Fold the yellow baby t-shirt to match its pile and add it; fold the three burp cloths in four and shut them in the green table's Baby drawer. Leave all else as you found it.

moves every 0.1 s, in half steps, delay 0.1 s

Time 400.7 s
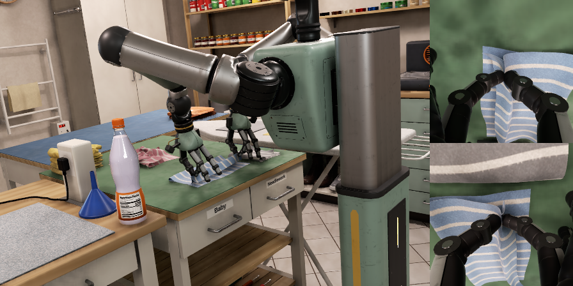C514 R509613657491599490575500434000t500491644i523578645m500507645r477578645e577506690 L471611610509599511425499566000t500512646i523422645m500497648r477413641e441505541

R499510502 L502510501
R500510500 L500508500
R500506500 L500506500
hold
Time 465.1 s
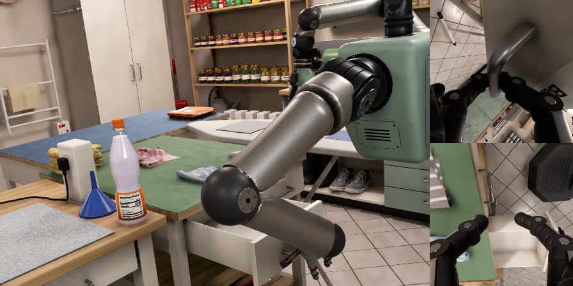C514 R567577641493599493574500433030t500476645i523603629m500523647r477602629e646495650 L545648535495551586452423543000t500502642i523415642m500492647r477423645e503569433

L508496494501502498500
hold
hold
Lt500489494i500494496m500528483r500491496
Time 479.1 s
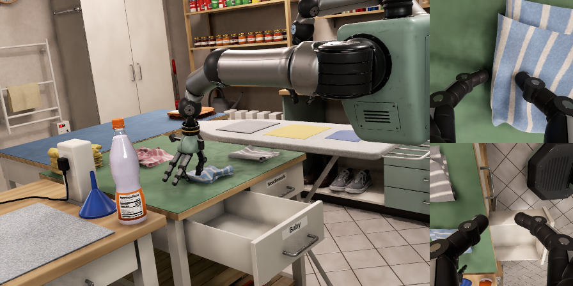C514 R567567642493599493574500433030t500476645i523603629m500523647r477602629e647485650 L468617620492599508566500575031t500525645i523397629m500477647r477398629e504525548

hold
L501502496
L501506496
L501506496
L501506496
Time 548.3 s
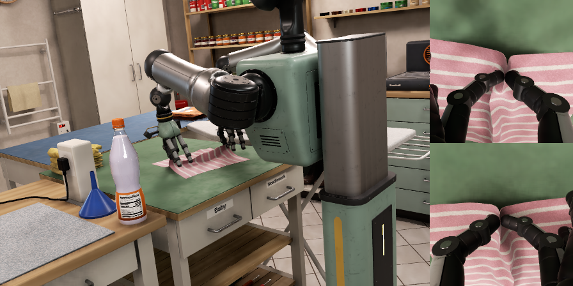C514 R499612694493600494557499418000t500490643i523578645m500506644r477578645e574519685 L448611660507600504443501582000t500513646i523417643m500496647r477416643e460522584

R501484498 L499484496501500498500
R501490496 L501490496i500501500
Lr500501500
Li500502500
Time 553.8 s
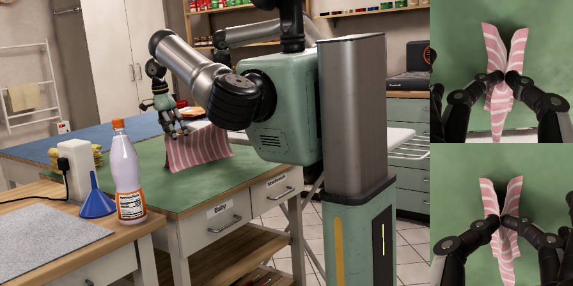C514 R497584695493600495558500418000t500490644i523578645m500507644r477578645e574501678 L447583660507600505442500581000t500513646i523422645m500496648r477422645e467507582

R483464495500494500500 L489466482500492500500
R474474495500490500500 L483474479500490500500
R463480491500488500500 L479480473500490500500
R453482490500488500500 L472484467500488500500
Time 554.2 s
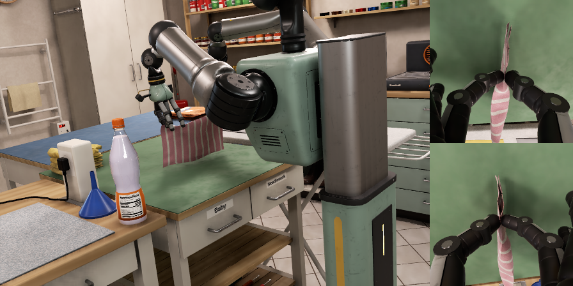C514 R493577695493600495563500422000t500490644i523578645m500507644r477578645e567497674 L445577656507600505437500578000t500513646i523422645m500496648r477422645e465502578

R449486487500490500500 L468488466500488500500
R451490488502490501500 L468490466500490500500
R455492489502490501500 L472492469500490500500
R457494490500490500500 L472496473500490500500
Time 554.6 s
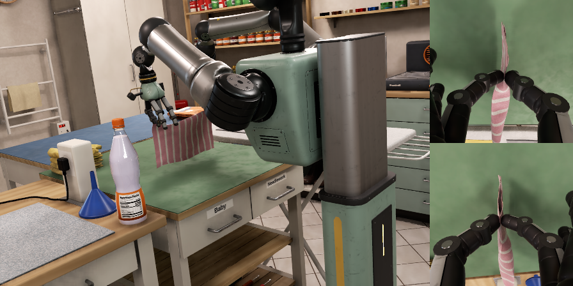C514 R483575693494600494568500427000t500490644i523578645m500507644r477578645e559496671 L438574651506600506432500573000t500513646i523422645m500496648r477422645e461500574

R459498490500490500500 L474498476500490500500
R463498491502492501500 L475498478500492500500
R471498492 L480498484500494500500
R481498493499496502500 L487498488
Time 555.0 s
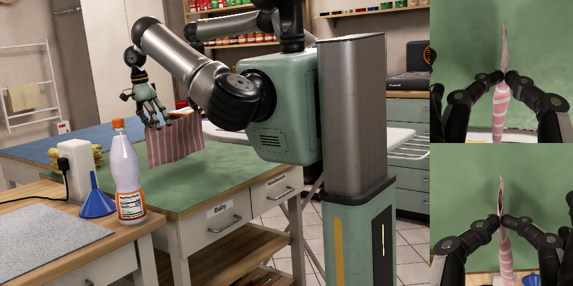C514 R473575691495600494573500432000t500490644i523578645m500507644r477578645e547497665 L432574646506600506426500567000t500513646i523422645m500496648r477422645e456499569

R493498496 L496500491
R499498498
R501498496
hold
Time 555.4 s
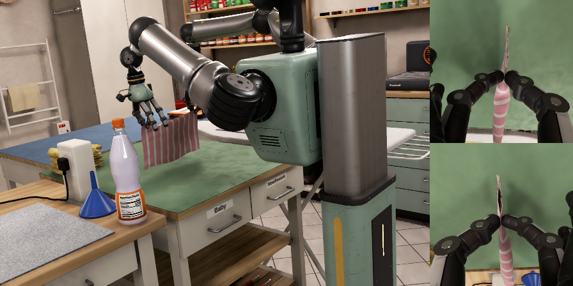C514 R471575691494600494574500433000t500490644i523578645m500507644r477578645e545497665 L430574645506600506426500567000t500513646i523422645m500496648r477422645e455499569

hold
hold
hold
hold
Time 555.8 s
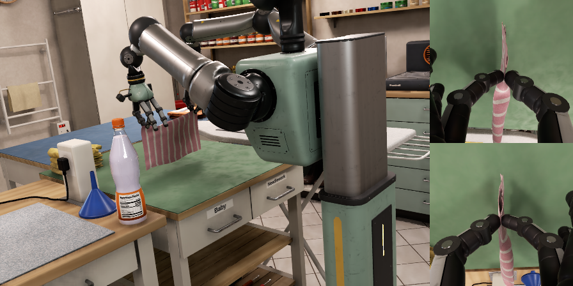C514 R471575691494600494574500433000t500490644i523578645m500507644r477578645e546497665 L430574645506600506426500567000t500513646i523422645m500496648r477422645e456499569

L501498496
hold
hold
hold
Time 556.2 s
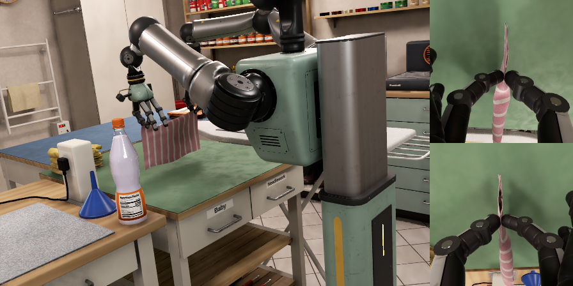C514 R471575691494600494574500433000t500490644i523578645m500507644r477578645e546497665 L430574645506600506426500567000t500513646i523422645m500496648r477422645e456499569

hold
hold
R506508495 L504510495
R509520492 L509522492
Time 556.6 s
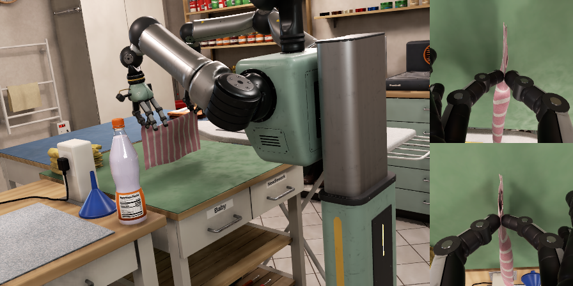C514 R471575691494600494574500433000t500490644i523578645m500507644r477578645e546497665 L430574645506600506426500567000t500513646i523422645m500496648r477422645e456499569

R514528487 L512528487500498500500
R520528483501498498500 L516528482502498501500
R526524476 L524524476
R529518471500500500500 L529518471
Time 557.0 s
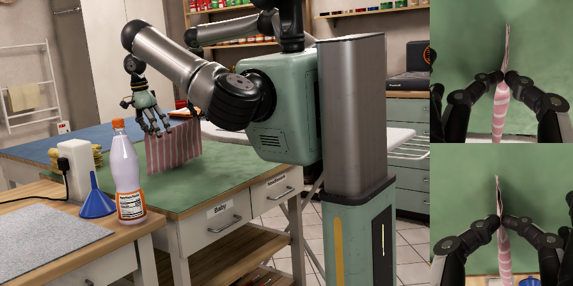C514 R475582687495600494575500434000t500490644i523578645m500507644r477578645e551499670 L434581642506600507425500566000t500513646i523422645m500496648r477422645e449501563

R532514470 L534514468
R534514468 L534512468
R534514468 L532512468
R532512470 L532512468
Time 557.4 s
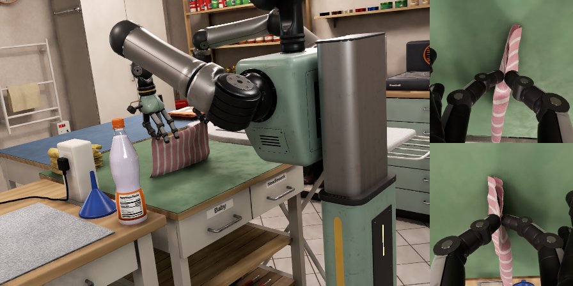C514 R482585681494600494575500433000t500490644i523578645m500507644r477578645e560500674 L441584635505600507425499566000t500513646i523422645m500496648r477422645e444501556

R532510470e527500508 L532512468
R532508470 L532510470
R532510470 L532512468
R532514470 L532512470
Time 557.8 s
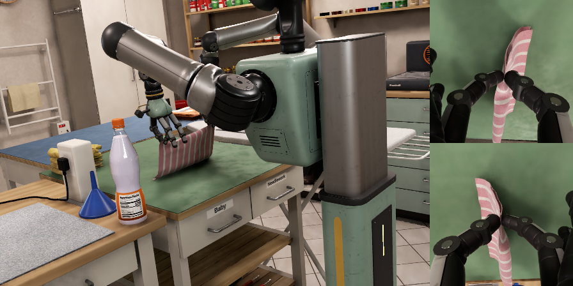C514 R489588675494600494575500433000t500490644i523578645m500507644r477578645e567501676 L448587629505600507425499566000t500513646i523422645m500496648r477422645e440502550

R531518472 L531516472
R531518472 L529518471
R529518471 L529518471
R529520473 L529520471e493504490
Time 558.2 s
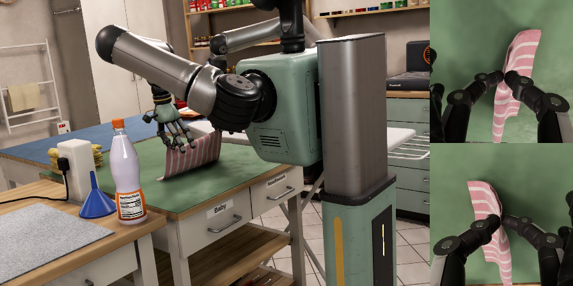C514 R495592669494600494575500433000t500490644i523578645m500507644r477578645e572503679 L454591623505600507425499566000t500513646i523422645m500496648r477422645e437504546

R529522473 L529522471
R529522473 L529522473
R528524475 L526524474
R526524474 L526524474
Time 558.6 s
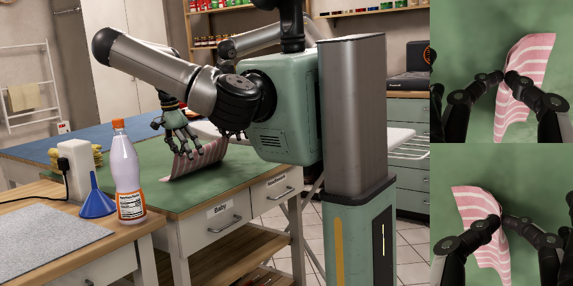C514 R501597664495600494575500433000t500490644i523578645m500507644r477578645e576505680 L460596618505600507425499566000t500513646i523422645m500496648r477422645e436504545

R526526474e509508505 L526526474
R526526474 L526526474
R526526476 L526526474
R526528476 L526528476
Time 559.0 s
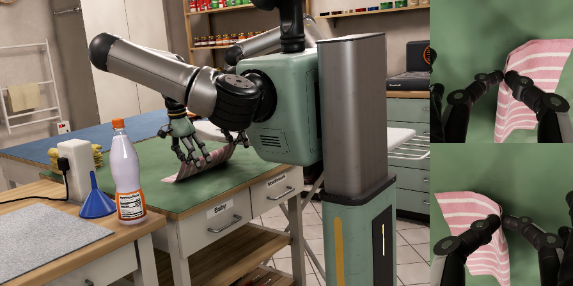C514 R507604658495600493575500433000t500490644i523578645m500507644r477578645e579508682 L466603612505600507425499566000t500513646i523422645m500496648r477422645e433508543

R525528478 L524528476
R523530478 L524530476
R524530476 L526530476
R524528476 L526528476
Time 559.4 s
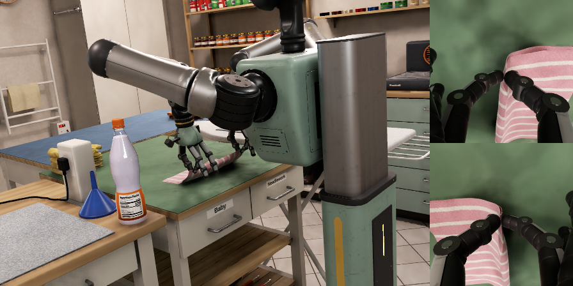C514 R512610654495600493575500433000t500490644i523578645m500507644r477578645e581511683 L471609608505600507425499566000t500513646i523422645m500496648r477422645e432511544

R523524478 L523524478
R523520479 L521520479
R518514482 L518514482
R512508487 L512508487
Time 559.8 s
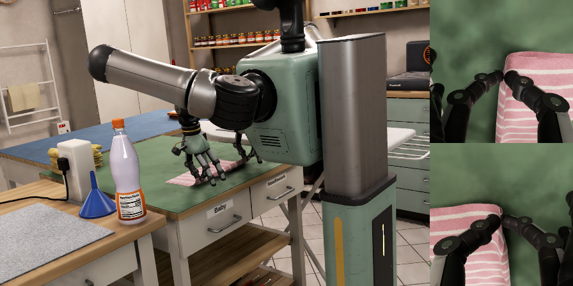C514 R517615650495600493575500433000t500490644i523578645m500507644r477578645e582514685 L476614604505600507425500566000t500513646i523422645m500496648r477422645e431515544

R509504492 L507504492
hold
hold
hold
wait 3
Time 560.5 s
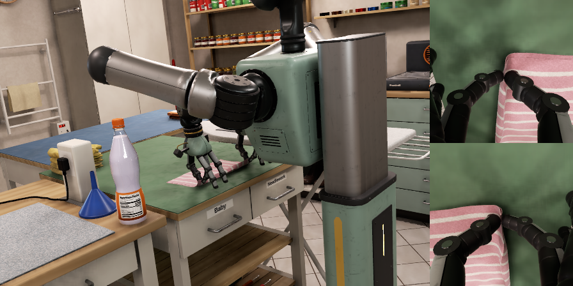C514 R518616649495600493575499433000t500490644i523578645m500507644r477578645e582515685 L477615603505600507425500566000t500513646i523422645m500496648r477422645e431515545

hold
Rt500506497i500502499m500491496r500502499 Lt500488495i500498499m500516491r500498499
Rt500498499i500512494m500501499r500511495 Lt500498497i500489494m500503496r500489494
Rt500489501i500516491m500512502r500519489 Lt500508499i500482490m500487499r500482490
Rt500486501i500521486m500516502r500518489 Lt500512499i500482489m500482499r500482489
Rt500486501m500515502r500513491 Lt500514500i500487491m500481500r500487491
Rt500492501i500510492m500508501r500510492 Lt500508500i500491493m500489500r500491492
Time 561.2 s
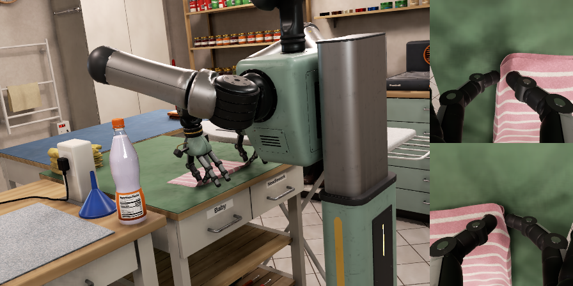C514 R518616649495600493575499433014t500483644i523593637m500515646r477593637e582515685 L477615603505600507425500566012t500517644i523406637m500488646r477407637e431515545

Rr500506495 Lr500494495
hold
hold
Li500499499
hold
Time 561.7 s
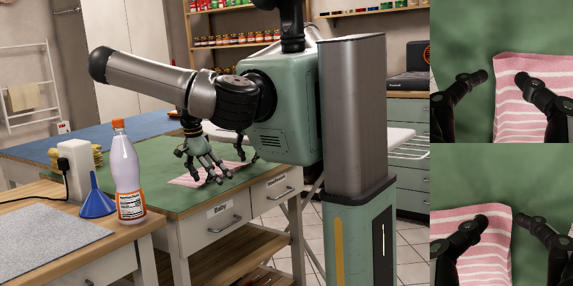C514 R518616649495600493575499433030t500476645i523603629m500523647r477602629e582515685 L477615603505600507425500566030t500525645i523399630m500477646r477397629e431515545

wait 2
Li500498498
R504492495e501490496 L506492495e504490501
R510478488501500502500 L511478491
R508460486501504502500 L507460498500506500500
R499444487500514500500 L489446518500516500500
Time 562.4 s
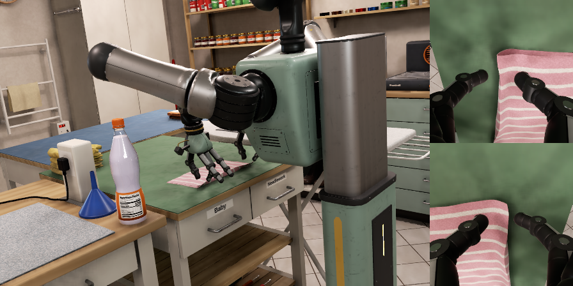C514 R519611647493600494574501432030t500476645i523603629m500523647r477602629e585512684 L478610603506600507426499568030t500525645i523399631m500477646r477397629e432512544

R492450491500522500500 L475450535500522500500
R488472490500526500500 L471472542501526498500
R489488486500530500500 L475488545501530498500
R490494483500532500500 L477494543500532500500
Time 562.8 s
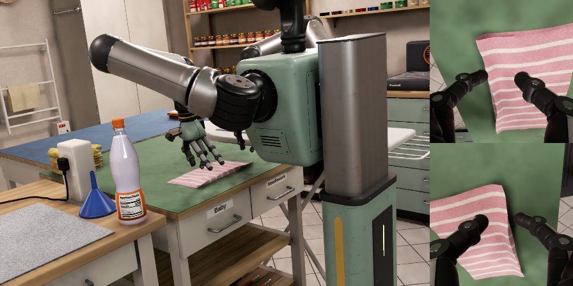C514 R517604646493600495562501421030t500476645i523603629m500523647r477603629e585509683 L473603610507600506438500579030t500525645i523399631m500477646r477397629e434508544

R492496479500532500500 L479496544500532500500
R490496476499532502500e476490495 L481496543500530500500e520492533
R488496476499532502500e477490493 L481496543502532501500e519492535
R488498476499530502500e473492494 L484498541502532501500e522496533
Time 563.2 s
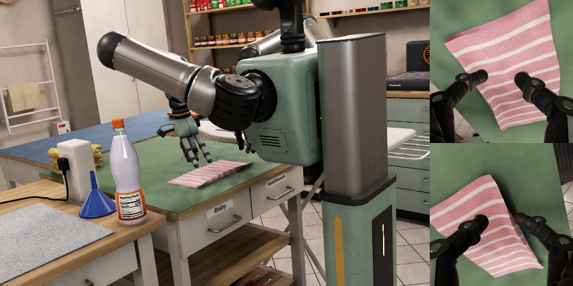C514 R515604642491600497540501408030t500476645i523603629m500523647r477603629e580507682 L468603620509600503459501591030t500525645i523399631m500477646r477397629e437507551

R486498475498530501500 L486498540501532498500
R486498475498532501500 L491498539502530499500
R486498477500532500500 L496498534502530501500
R486498477500532500500 L498498529500532500500
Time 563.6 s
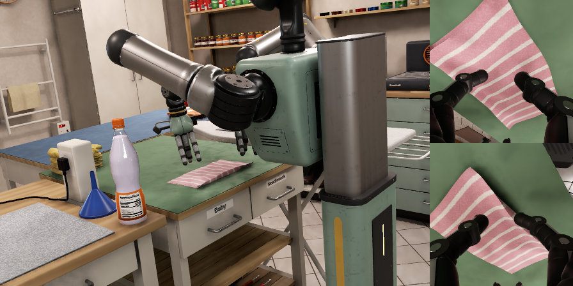C514 R511604636490600499514500401030t500476645i523603629m500523647r477603629e572505680 L465603630510599501486500599030t500525645i523399631m500477646r477397629e443506560

R485498479499532502500 L501498525500532500500
R483498480499532502500 L504500522502532501500
R482500482500530500500 L507502521502532501500
R482502482500530500500e464494488 L507504521501530498500
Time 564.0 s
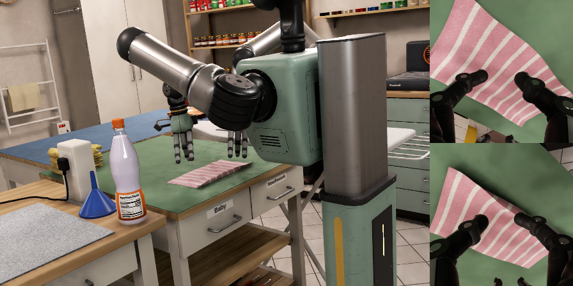C514 R508604633490599501493500400030t500476645i523603629m500523647r477603629e567505679 L466603635510599499507500600030t500525645i523399631m500477646r477397629e447505564

R482504482500532500500e465494486 L506504523501530498500
R482506484499532502500 L508504521500532500500
R479506486499532502500 L509506519500532500500
R479506486502532501500 L511508520502532501500
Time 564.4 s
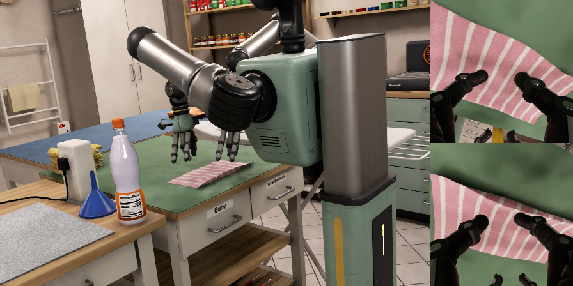C514 R503605630490599504466500406030t500476645i523603629m500523647r477603629e558504675 L467604641511599496534500594030t500525645i523399631m500477646r477397629e454506572

R479508486502530501500 L510510517502532501500
R477510487500530500500 L511508518500532500500
R478510489499530502500 L512508516500530500500
R480510490499528502500 L513510514500526500500
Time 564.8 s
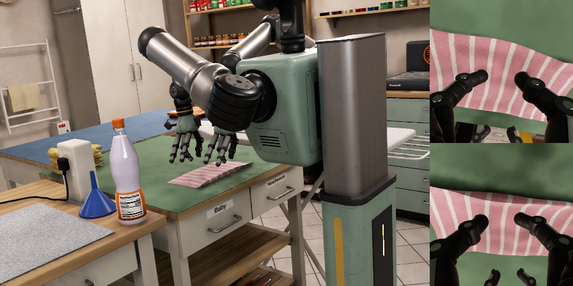C514 R498608627491599507445501417030t500476645i523603629m500523647r477603629e550505672 L470607646509599493556500583030t500525645i523399631m500477646r477397629e461506578

R484508489500524500500 L510508509500522500500
R486504492500516500500 L508506507502518501500
R492502493500510500500 L503502503502510501500
R497500497 L502500499500504500500
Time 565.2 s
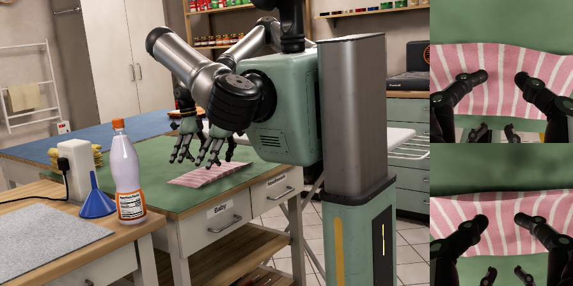C514 R495609626492599507434500425030t500476645i523603629m500523647r477603629e545507670 L471608648508599493566500575030t500525645i523399631m500477646r477397629e464507581

hold
hold
L501498498
R501502498 L501500498
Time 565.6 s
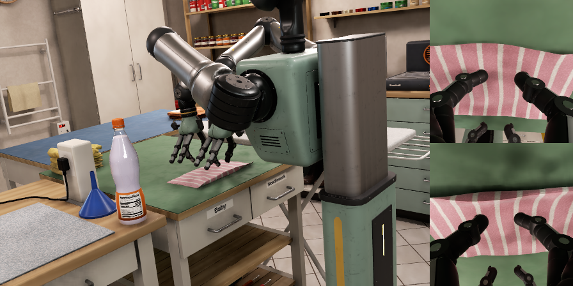C514 R495609626492599507433500425030t500476645i523603629m500523647r477603629e545507670 L471608648508599492567500575030t500525645i523399631m500477646r477397629e464507581

R499506502501500502500e500500500 L501504496
R498510508 L501510496501500498500
R499512510 L501516496
R498516508 L501520496
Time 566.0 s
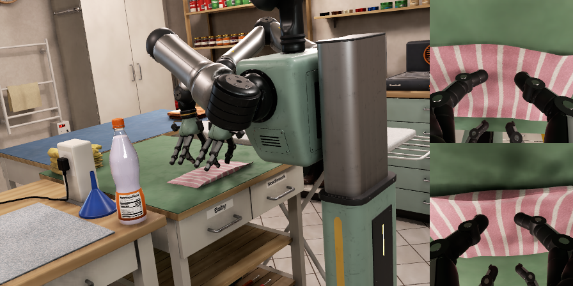C514 R495611628491599508433500425030t500476645i523603629m500523647r477603629e545507671 L471611648509599492567500575030t500525645i523399631m500477646r477397629e463509581

R499518504501500502500 L503518497
R499518502 L503516497
R500516500 L502516494
R501514498 L501514496
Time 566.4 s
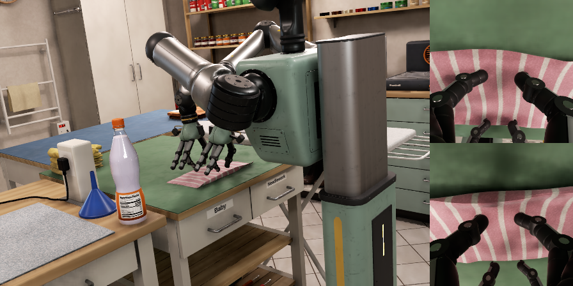C514 R495616629490599508433500425030t500476645i523603629m500523647r477603629e544510672 L472615647509599492567500575030t500525645i523399631m500477646r477397629e463511582

R501510498 L499510498
R501506498 L501506498
R501502498
L501498496
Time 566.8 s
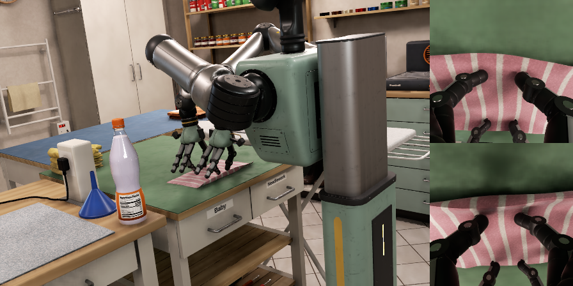C514 R494617629490599508433500425030t500476645i523603629m500523647r477603629e544512672 L472617647509599492567500575030t500525645i523399631m500477646r477397629e463512582

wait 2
R501500498 L501500498
R501504498 L501504498
R501506498 L501506496
R499506498 L501506496
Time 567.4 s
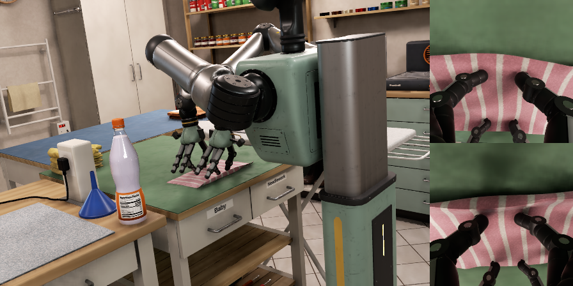C514 R495618629490599508433500425030t500476645i523603629m500523647r477603629e544512672 L472617647509599492567500575030t500525645i523399631m500477646r477397629e462512582

R499506498 L501508496i500498498m500501500
L503508497t500496499i500500499m500507499r500501501
Lt500492498i500503503m500513497r500505504
Lt500490497i500506505m500515495r500506505
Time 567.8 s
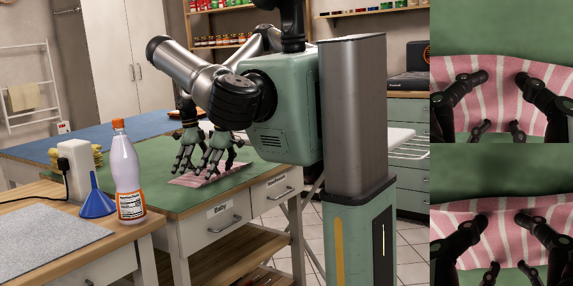C514 R494618629490599509433500425030t500475645i523603629m500523646r477603629e543512672 L472618647509599493567500575027t500524644i523401632m500480645r477398629e462513582

Lt500491498i500507505m500510497r500506505
R501506498 Lt500495500i500507505m500502500r500506505
Lt500498501m500497502r500506505
Lt500500502i500504503m500496503r500506505
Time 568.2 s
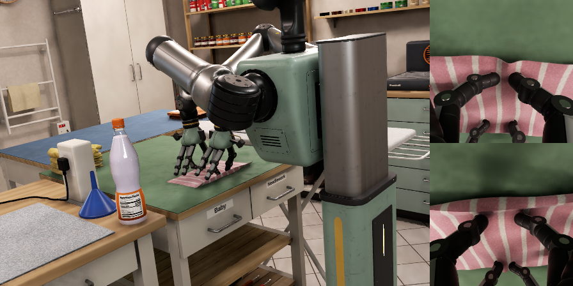C514 R494619629490599509433500425030t500475645i523603629m500523646r477603629e543512672 L472618648509599493567499575009t500517642i523408638m500490643r477405635e462513582

Rm500501500 Li500502501m500496502r500501501
Lt500501501i500499499m500497502r500498498
Li500496497r500495496
Rt500502500m500498500 Lt500499500i500496497m500501500
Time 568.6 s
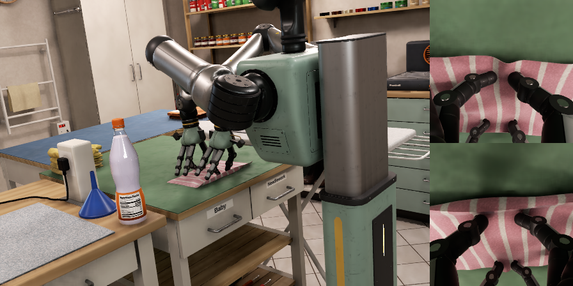C514 R494619629491599509433500425030t500476645i523603629m500523646r477603629e543512672 L472618647509599493567499575012t500517643i523410639m500487645r477407637e462513582

Rt500505500m500496500 L499508496t500495499i500500499m500506498r500501500
Lt500491498i500504502m500511496r500505503
R499506498m500496500 Li500507504r500507504
R499506498498500501500t500505500m500496500 L498506493496500501500t500492498i500506504m500508497r500507504
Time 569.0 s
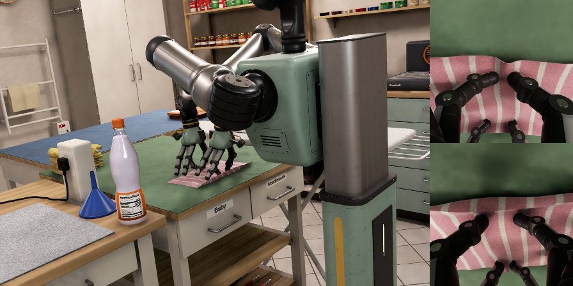C514 R495619629491599509433500425026t500477645i523603629m500521646r477603629e543512672 L472618648509599493567499575006t500515643i523409638m500492643r477407637e462513582

Rm500496500 L498506493t500493498i500506504m500507498r500507504
Rt500505500m500496500 Li500507504r500506504
Rt500505500m500496500 L497508495i500507503r500506503
R497506495497498503500t500505500m500496500 Lt500495499m500506498r500506503
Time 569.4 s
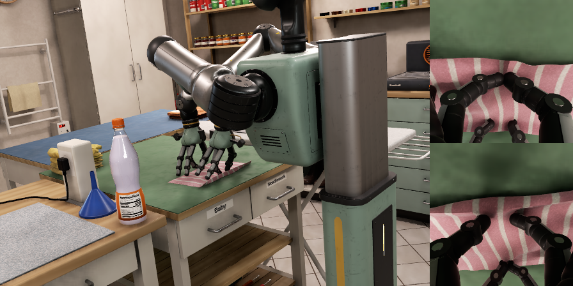C514 R495618630491599509433500426021t500478645i523603629m500517646r477603629e544512672 L472618647509599492567500574000t500510642i523416642m500497642r477415641e463513583

Rt500506500m500495500 Lr500506503
Rm500495500 L499508496498500501500i500502501
R497506495t500506499m500495500 Lt500494499
Rt500506499m500495500
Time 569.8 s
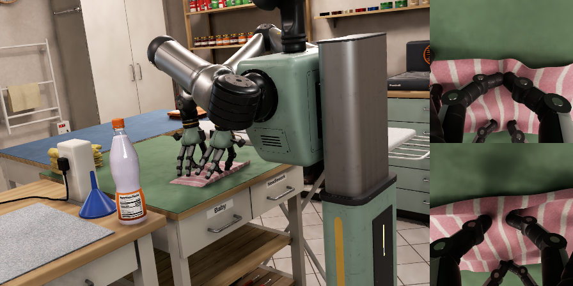C514 R495618630490599508434499425014t500480646i523603629m500511647r477603629e544513673 L472618647509599491567501575000t500509642i523421644m500497643r477422645e464513583

Rt500506499m500495500 Lm500507497
Rt500506500m500495500 L497508495t500494498
Rm500495500 Lm500508497
Rt500505500m500494500
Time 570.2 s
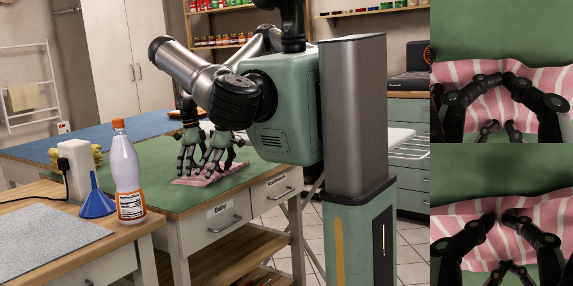C514 R495618630490599508434499425007t500483645i523603629m500507647r477603629e544513673 L472618648509599491567501574000t500509643i523422645m500496643r477422645e464513583

Rt500506499m500494499
Rt500507499 Lt500493498
Rm500496499
Rt500507499
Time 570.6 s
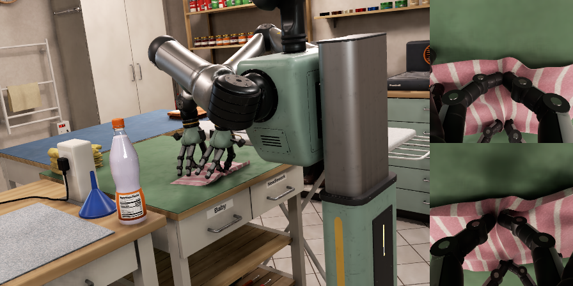C514 R495618630490599508434499425000t500485646i523603629m500503647r477603629e544513673 L472618648509599491567501574000t500508643i523422645m500496643r477422645e464513583

Rt500507499 Lm500509496
hold
R498504493t500504498m500496498 L497504495
R498498493t500508496i500499501m500489495r500498502 L497498495
R498490493t500512495i500495504m500483492r500494505 L497492495e494504498
R501482496500500500500t500514494i500492506m500481490 L500482494502498501500t500493497e490504497
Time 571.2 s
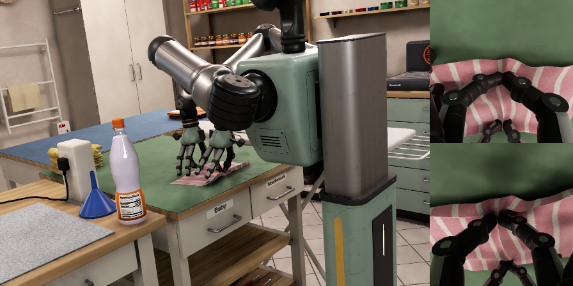C514 R494618629490599507434499425000t500486646i523602630m500503647r477602630e544512673 L472618647509599491567501575000t500508643i523422645m500496644r477422645e464513583

R502478494t500512495m500485492r500494505 L501478496m500509496e495498496
R502480494t500508497i500494505m500490496r500494505 L501478496t500495499m500506498
R501484496i500493504m500491496r500494505 L501482498t500494498m500508497
R501490498i500493504 L501490498t500501501i500475484m500497502r500475484
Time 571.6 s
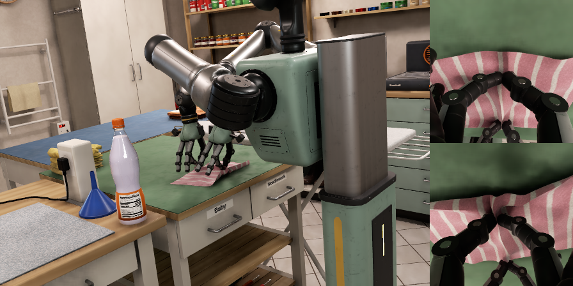C514 R494613629490599507434499425000t500486646i523593637m500502647r477594637e546510672 L472613647509599492566501575000t500509644i523422645m500495645r477422645e462512582

R501494498i500495503r500498501 L501494498t500498501m500501502
Ri500495503 Lt500499501m500499502
R501500498501500498500 Lt500497499i500494495m500505498r500494495
R501500498r500498501 Lt500491496i500504503m500513494r500502501
